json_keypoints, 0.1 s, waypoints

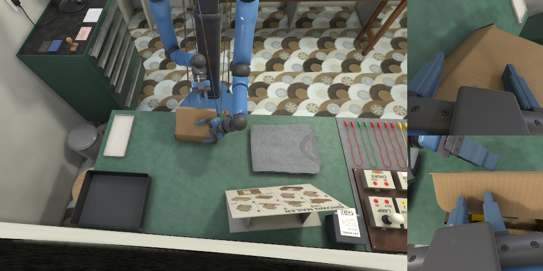R 489 34 168, 81 17 -56, 21 -98 0, 26. L 619 38 117, -2 -81 -59, -66 -43 61, 90. Base. Camera 1107 158 1088, -43 -10 -90, -11 99 -6
{"right": {"points": [391.6, 13.1, 234.7, 484.3, 56.3, 167.8, 494.0, 11.0, 168.0]}, "left": {"points": [621.5, 135.0, 187.4, 582.7, 14.5, 150.2, 655.8, 61.8, 83.1]}, "base": [0.0, 0.0, 0.000]}

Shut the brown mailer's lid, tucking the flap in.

{"right": {"points": [372.6, 19.8, 179.9, 474.2, 64.6, 128.9, 483.8, 19.4, 129.1]}, "left": {"points": [611.2, 134.9, 178.5, 573.5, 14.4, 139.9, 650.0, 61.0, 76.2]}, "base": [0.5, 0.0, 0.000]}
